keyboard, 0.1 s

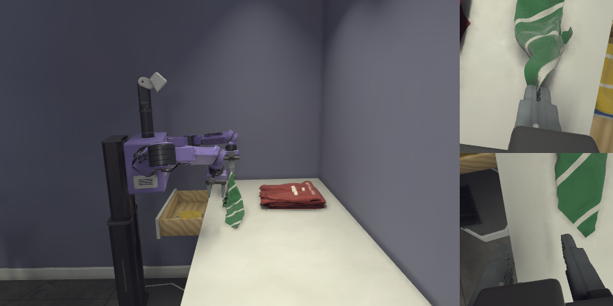R -82 487 1358, -6 96 29, 100 6 1, 53. L -3 482 1728, 1 92 -38, -100 2 2, 2. Base. Camera 1456, -1 21 98, 100 3 0

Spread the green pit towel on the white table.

R> a1 f2 w12 k1 L> f11 w14 k1 x1
